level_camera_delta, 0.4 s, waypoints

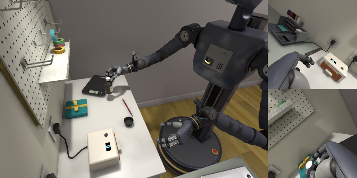R -136 526 737, -51 27 -82, -85 0 53, 8, tips 15 31 124, 15 63 125, 6 45 63, -10 43 56, -22 42 51. L 138 576 399, -86 44 26, 28 0 96, 72, tips 15 -3 124, 24 -90 126, 7 -90 125, -10 -40 66, -22 -39 59. Camera 690, 2 63 77, 100 -3 0

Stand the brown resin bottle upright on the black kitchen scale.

R452502579500520500492t503525491i505474488m500500500r500500500l500500500 L500500500500500500499t500500500i500500500m500500500r500500500l500500500
